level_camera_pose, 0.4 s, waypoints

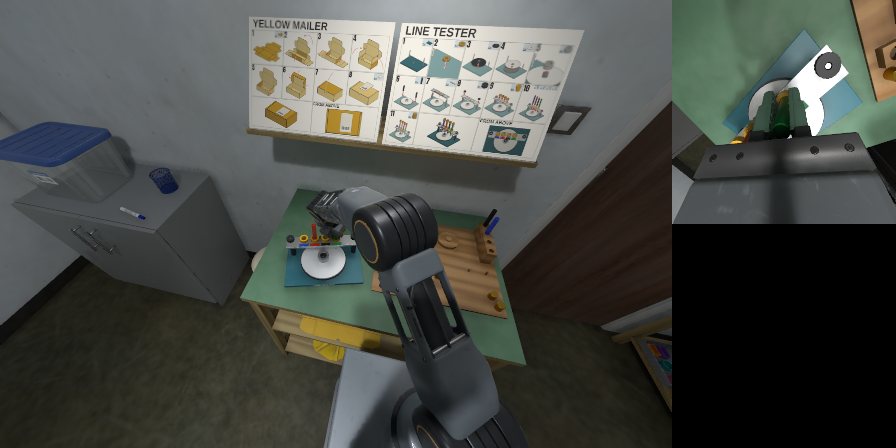R 2 634 537, 20 92 32, 84 0 -54, 15. Base. Camera 774, 0 74 67, 100 0 0
R501658384520592532584500446015 B500500500

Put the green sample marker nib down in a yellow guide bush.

R501658384520593532584500446030
